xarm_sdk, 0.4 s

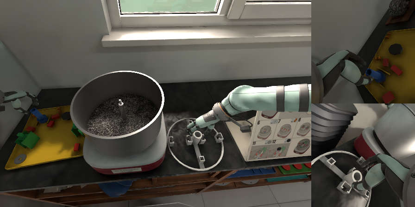R 406 -208 82, 0 0 -100, 0 100 0, 50, tips 13 8 105, 17 70 106, 3 70 105. L 574 498 102, 0 0 -100, -97 25 0, 36, tips 13 -15 104, 18 -64 105, 3 -64 105. Base. Camera 156 -6 563, 66 -7 -75, -8 -100 1
right.set_servo_cartesian([406.3, -207.6, 82.5, -180.0, 0.0, -180.0])
right.set_gripper_position(527)
right.move_thumb(12.7, 7.7, 104.5)
right.move_index(17.3, 70.4, 105.5)
right.move_middle(3.4, 70.3, 105.0)
left.set_servo_cartesian([573.9, 498.1, 101.6, -179.7, 0.0, -104.5])
left.set_gripper_position(380)
left.move_thumb(12.6, -14.9, 104.1)
left.move_index(17.6, -63.6, 105.4)
left.move_middle(3.2, -63.5, 105.4)
base.move(0.0, 0.0, 0.0)

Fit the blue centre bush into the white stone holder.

right.set_servo_cartesian([407.2, -209.6, 69.9, -180.0, 0.0, -179.5])
right.set_gripper_position(524)
right.move_thumb(13.0, 8.5, 104.4)
right.move_index(17.3, 69.8, 105.6)
right.move_middle(3.4, 71.1, 104.9)
left.set_servo_cartesian([573.6, 499.4, 81.4, -179.8, -0.1, -104.0])
left.set_gripper_position(377)
left.move_thumb(12.7, -14.3, 104.1)
left.move_index(17.6, -63.7, 105.4)
left.move_middle(3.2, -63.8, 105.3)
base.move(0.1, -0.1, 0.0)
